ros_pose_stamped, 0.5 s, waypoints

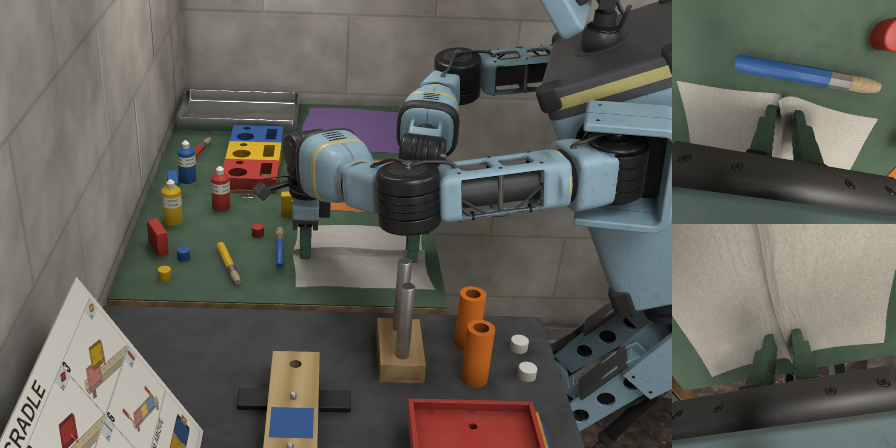R 386 158 14, 0 0 -100, 30 -95 0, 19. L 581 216 14, 0 0 -100, 29 -96 0, 19. Base. Camera 136 1562 898, 24 -83 -50, -96 -29 3
right_pose: {position: {x: 0.3862, y: 0.1584, z: 0.0136}, orientation: {x: -0.989, y: -0.150, z: 0.001, w: 0.001}}
right_gripper: {position: 0.0192}
left_pose: {position: {x: 0.5813, y: 0.2157, z: 0.0136}, orientation: {x: -0.989, y: -0.148, z: -0.001, w: 0.000}}
left_gripper: {position: 0.0190}
base: {forward: 0.0000, left: 0.0000, turn_left: 0.000}

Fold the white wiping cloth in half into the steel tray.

right_pose: {position: {x: 0.3860, y: 0.1588, z: 0.0106}, orientation: {x: -0.989, y: -0.150, z: 0.005, w: -0.001}}
right_gripper: {position: 0.0091}
left_pose: {position: {x: 0.5803, y: 0.2175, z: 0.0096}, orientation: {x: -0.989, y: -0.148, z: 0.003, w: 0.000}}
left_gripper: {position: 0.0088}
base: {forward: 0.0000, left: -0.0002, turn_left: 0.000}
